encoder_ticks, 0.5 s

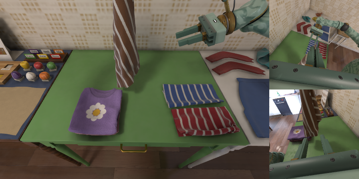R joints 99 47 -87 72 -48 78 -105, 595 -164 1081, 3 93 -37, 100 0 8, 37. L joints 123 25 -81 57 -66 90 -67, 591 50 1299, 6 -85 -52, -99 -12 7, 2. Torso joints 275. Base. Head 0 50. Camera 169 0 1306, 64 0 -77, 0 -100 0
3173,2588,1059,2872,1498,2936,856,37,3451,2337,1124,2694,1302,3075,1282,2,275,0,0,2048,2048,2617

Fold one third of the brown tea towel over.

3173,2588,1059,2872,1498,2936,856,37,3451,2337,1124,2694,1303,3075,1283,0,275,0,0,2048,2049,2617
